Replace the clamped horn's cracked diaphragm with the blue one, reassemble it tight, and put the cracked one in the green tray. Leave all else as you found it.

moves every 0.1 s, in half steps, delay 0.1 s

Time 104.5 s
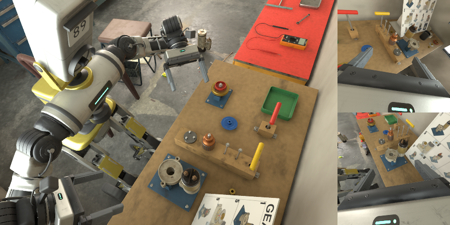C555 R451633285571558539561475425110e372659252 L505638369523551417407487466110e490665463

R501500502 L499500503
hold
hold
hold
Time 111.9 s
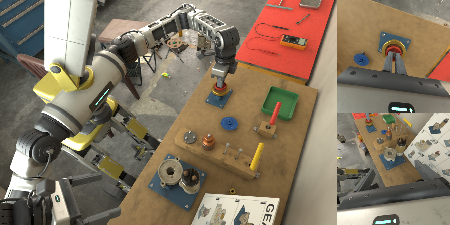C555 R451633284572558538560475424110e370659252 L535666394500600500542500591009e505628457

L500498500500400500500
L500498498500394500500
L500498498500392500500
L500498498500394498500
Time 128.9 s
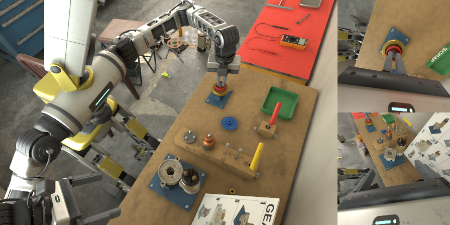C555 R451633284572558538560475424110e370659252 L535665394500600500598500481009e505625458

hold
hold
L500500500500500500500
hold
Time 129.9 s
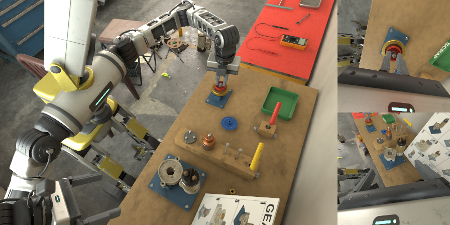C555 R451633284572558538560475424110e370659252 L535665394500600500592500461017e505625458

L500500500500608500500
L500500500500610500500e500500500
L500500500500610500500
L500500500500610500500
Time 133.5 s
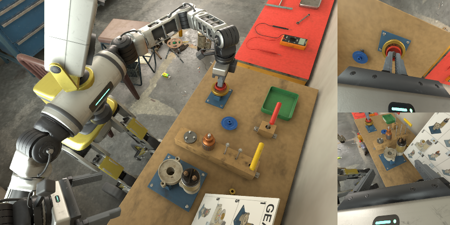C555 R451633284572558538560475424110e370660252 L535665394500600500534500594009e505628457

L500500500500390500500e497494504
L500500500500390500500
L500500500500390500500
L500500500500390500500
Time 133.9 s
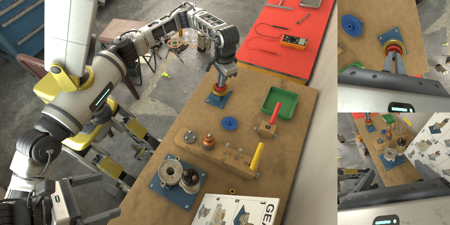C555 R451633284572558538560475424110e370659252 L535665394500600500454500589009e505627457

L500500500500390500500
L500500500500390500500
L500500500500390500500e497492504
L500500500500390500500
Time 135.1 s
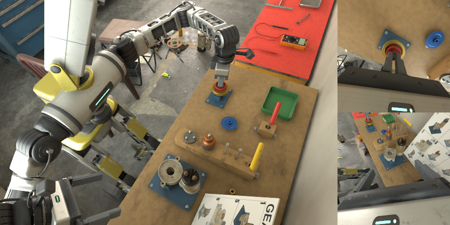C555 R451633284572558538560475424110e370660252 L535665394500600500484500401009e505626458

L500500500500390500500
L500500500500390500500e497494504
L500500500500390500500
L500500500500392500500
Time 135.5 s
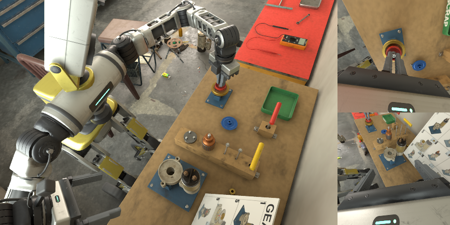C555 R451633284572558538560475424110e370659252 L535665394500600500563500422009e505625458

L500500500500406500500
L500500500500426500500
L500500500500450500500
L500500500500470500510
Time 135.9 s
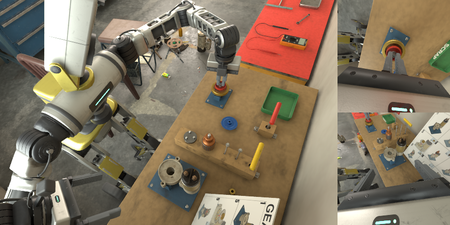C555 R451633284572558538560475424110e370659252 L535665394500600500597500475009e505625458

L500500500500486500508
hold
hold
L500500500500500500500
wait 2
L500500500500534500500
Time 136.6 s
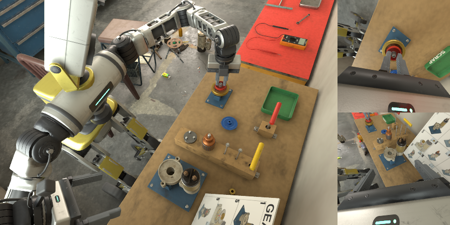C555 R451633284572558538560475424110e370659252 L535665394500600500599500485017e505625458

L500500500500568500500
L500500500500590500500e500494498
L500500500500604500500
L500500500500610500500
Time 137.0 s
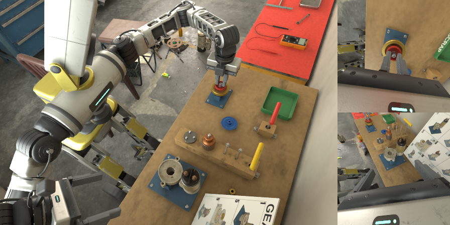C555 R451633284572558538560475424110e370659252 L535665394500600500583500445017e505625458

L500502500500610500500
L500500500500610500500
L500500500500610500500
L500500500500610500500
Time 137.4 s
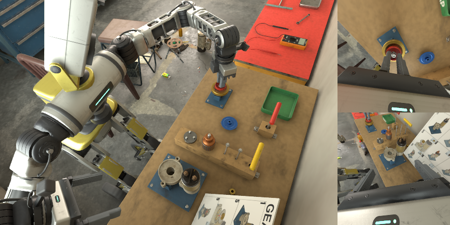C555 R451633284572558538560475424110e370660252 L535665394500600500515500401017e505626458

L500500500500610500500e500500500
L500500500500610500500
L500500500500610500500
L500500500500610500500
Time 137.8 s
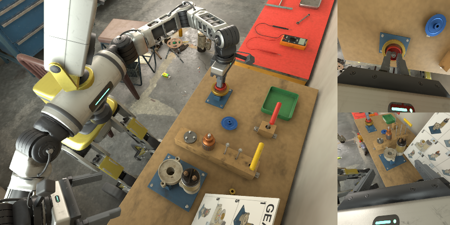C555 R451633284572558538560475424110e370660252 L535665394500600500437500422017e505626457

L500500500500610500500e497498504
L500500500500610500500
L500500500500610500500
L500500500500610500500
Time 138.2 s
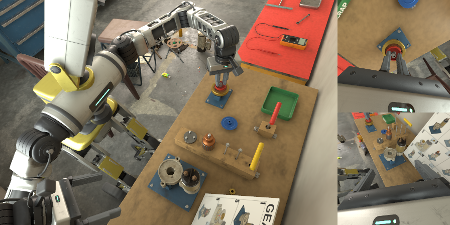C555 R451633284572558538560475424110e370660252 L535665394500600500400500494017e505627458

L500500500500610502500
L500500500500610502500
L500500500500612500500e500494498
L500500500500612500500
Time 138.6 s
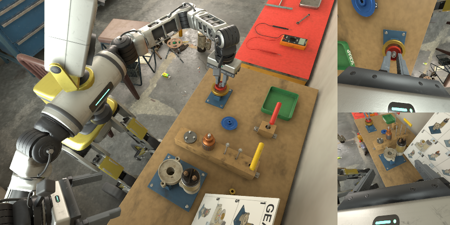C555 R451633284572558538560475424110e370659252 L535665394500600500429500570017e505628457

L500500500500610500500
L500502500500610500500
L500500500500608500500
L500500500500592500500
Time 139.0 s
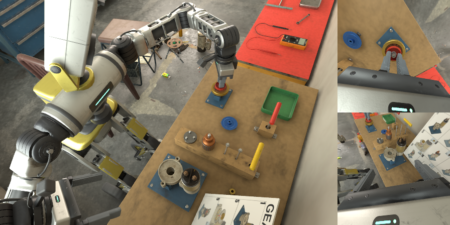C555 R451633284572558538560475424110e370660252 L535665394500600500505500600017e505628457

L500500500500574500500
L500500500500552500500
L500500500500530500500
L500500500500514500500
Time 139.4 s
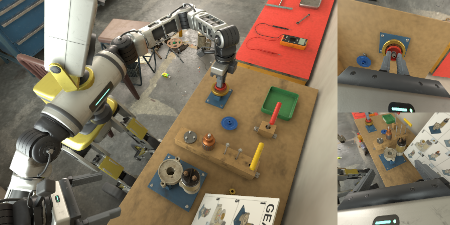C555 R451633284572558538560475424110e370660252 L535665394500600500558500581017e505628457

hold
hold
L500500500500500500483
hold
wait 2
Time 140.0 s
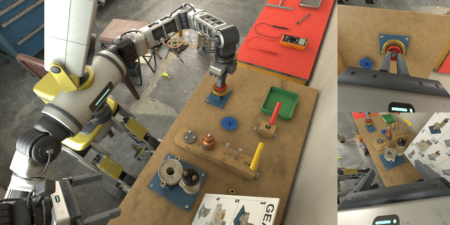C555 R451633284572558538560475424110e370659252 L535665394500600500563500577017e505628457

hold
hold
L500500500500494500500
L500498500500466500500
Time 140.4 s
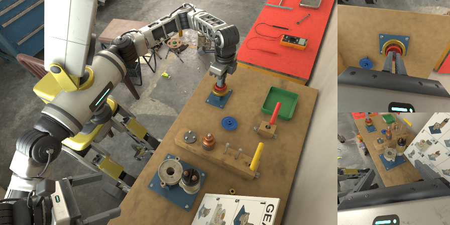C555 R451633284572558538560475424110e370659252 L535665394500600500563500578009e505628457

L500498500500436500500e500492498
L500498500500414500500
L500496500500404500500
L500496500500400500500
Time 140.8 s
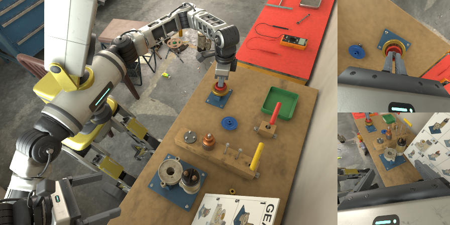C555 R451633284572558538560475424110e370659252 L535665394500600500516500599009e505628457

L500496500500398500500
L500496500500398500500
L500494500500400500500e500492498
L500494500500400500500
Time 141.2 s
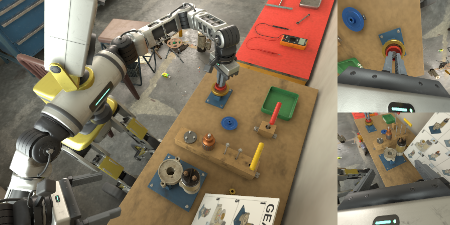C555 R451633284572558538560475424110e370660252 L535665394500600500443500582009e505628457

L500494500500398498500
L500494500500398498500
L500494500500398500500
L500494500500398500500e500492498
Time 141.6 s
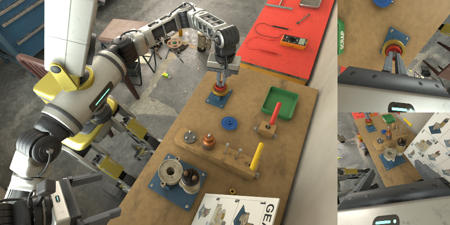C555 R451633284572558538560475424110e370659252 L535665394500600500402500520009e505627457

L500494500500398500500
L500494500500400498500
L500494500500400498500
L500494500500398500500
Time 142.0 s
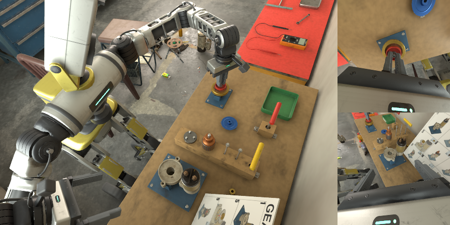C555 R451633284572558538560475424110e370660252 L535665394500600500415500447009e505627458

L500494500500398500500e500492498
L500494500500398500500
L500494500500398498500
L500494500500400498500
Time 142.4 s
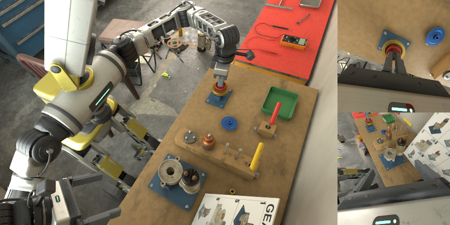C555 R451633284572558538560475424110e370659252 L535665394500600500477500403009e505626458

L500494500500400500500
L500494500500398500500e500492498
L500494500500400500500
L500494500500412500500
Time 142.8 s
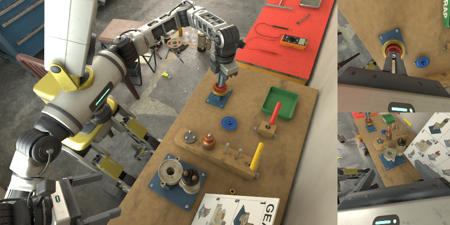C555 R451633284572558538560475424110e370659252 L535665394500600500550500414009e505626458

L500498500500428500500
L500502500502450500500
L498502500502470500500
L498502500500486500500
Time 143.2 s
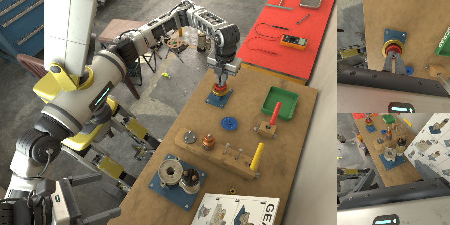C555 R451633284572558538560475424110e370660252 L535664394500600500584500446009e505625458

hold
hold
hold
L501486504500502500500
L502472513500506500500
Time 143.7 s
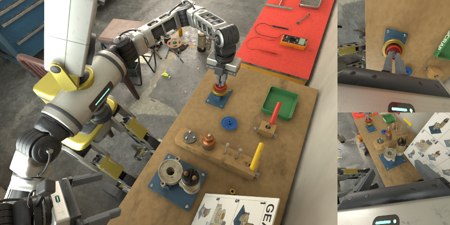C555 R451633284572558538560475424110e370660252 L535664394500600500586500450009e505625458

L506468544500516500500
L511478575500526500500
L514492594500528500500
L513508596502530500500
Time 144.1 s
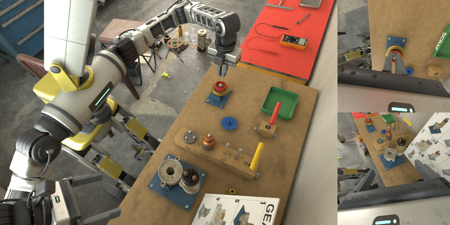C555 R451633284572558538560475424110e370660252 L536658403500600500580499440009e501625463

L512538583502532500500
L511566565500534500500
L507582542500532500500
L502584521500528500500
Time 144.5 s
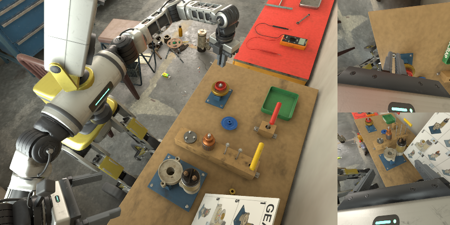C555 R451633284572558538560475424110e370660252 L539666421500600500563500423009e492629473

L501572508500518500500
L500552502500508500500
L500532500
L500518498
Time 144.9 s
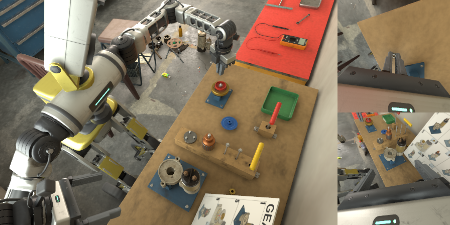C555 R451633284572558538560475424110e370660252 L539682424500600500552500414009e489631475

L500510500
L500504500
hold
hold
L500502500500500500510
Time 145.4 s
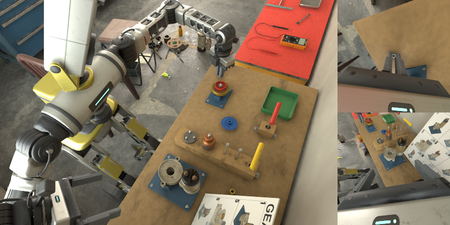C555 R451633284572558538560475424110e370660252 L540684424500600500552500414009e489631475

L500502500500500500509
hold
hold
L500490500
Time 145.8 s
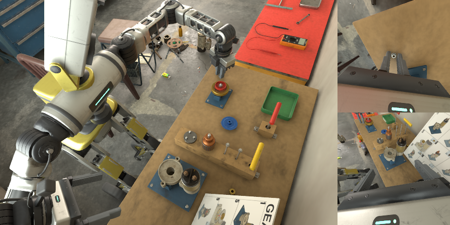C555 R451633284572558538560475424110e370660252 L540685424500600500552500414018e489631475

L500472500500502498500
L501448496499512494500
L499424492498526489500
L497414481499538486540
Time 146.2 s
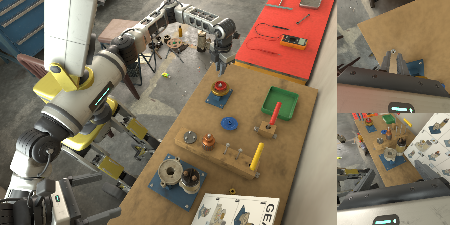C555 R451633284572558538560475424110e370660252 L540676423503600499546498411018e488631475

L496414467501546482540
L493430446502548480533e517482485
Re494496499 L491456423502548480500e527480476
L490482409503546480500
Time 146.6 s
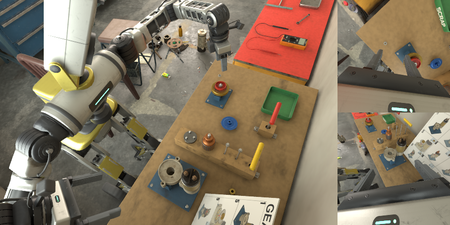C555 R451633284572558538560475424110e370660252 L538659414516599496512494401059e490628474

L489502403505542481500
L490522419505536483500
L493540448504528489500
L498540477501518492500
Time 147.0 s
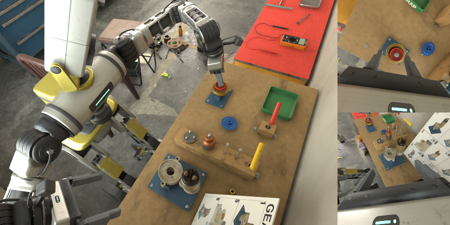C555 R451633284572558538560475424110e370659252 L536661396528596494482499402059e498626466

L499530492
L500518500
L500508500
L500502500500500500478
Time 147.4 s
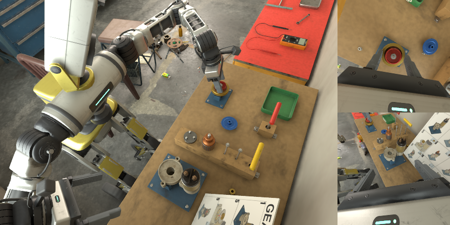C555 R451633284572558538560475424110e370659252 L536667394530595492476500403059e499627466

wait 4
L500500500500500500493
hold
hold
L500486500
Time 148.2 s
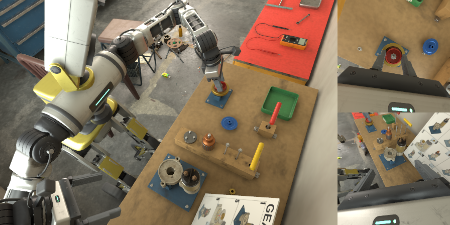C555 R451633284572558538560475424110e370659252 L536667394530595492476500403042e499627466

L502470502
L512458510500496500500
L529458521500492500500
L553470542502490500500
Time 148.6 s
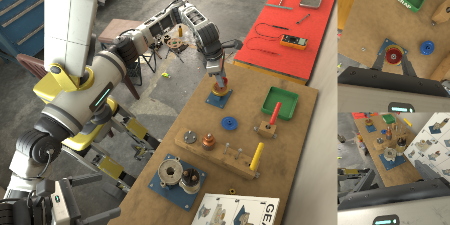C555 R451633284572558538560475424110e370659252 L538660395530595493478500402042e499626466

L573484558502488500500
L584496566500488500500
L584510566500488500500
L573536558500486498500
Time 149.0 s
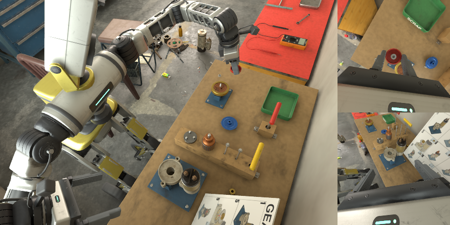C555 R451633284572558538560475424110e370659252 L554658408530595496487500401042e498626467

L559564547500484498500
L537582531500484498500e495512505
L520590516500488498500e495514507
L507576505500492498500e497512504
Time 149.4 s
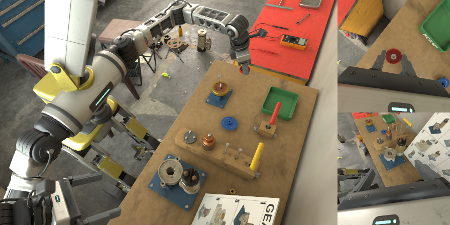C555 R451633284572558538560475424110e370659252 L565672417531595499498500400042e497629467

L502556502
L498534500
L498520498
hold
